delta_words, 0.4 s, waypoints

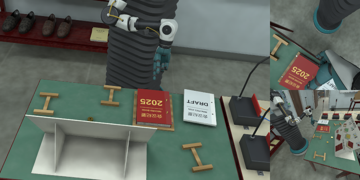R 198 886 1127, -9 58 -81, 2 81 59, 72, tips 15 -12 123, 15 105 124, 6 44 75, -10 40 66, -22 39 59. Base. Camera 991, 7 66 75, 99 -11 0

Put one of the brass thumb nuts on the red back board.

R left 6 up 4 near 8 tipnear 3 cw 13 tipright 3 close 27t500519497i500480494m500499500r500500499l500500500 B500500500
